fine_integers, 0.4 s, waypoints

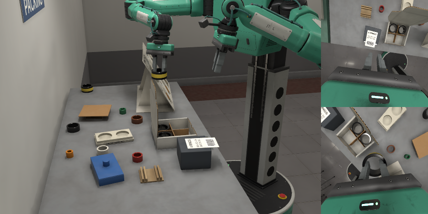R 549 -63 1050, 17 11 -98, 56 -83 0, 29. L 562 301 1150, 19 -11 -98, -47 -88 0, 15. Base. Camera 1413 1152 1494, -54 -75 -38, -81 59 -2
54895,-6251,105018,-29352,-9082,-2981,2872,56244,30126,114997,29751,-7503,3239,1537,0,0,0

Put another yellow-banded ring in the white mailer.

50169,2430,100945,-31013,-3234,-3203,3043,56214,30144,114991,29752,-7505,3241,1537,-1,1,0
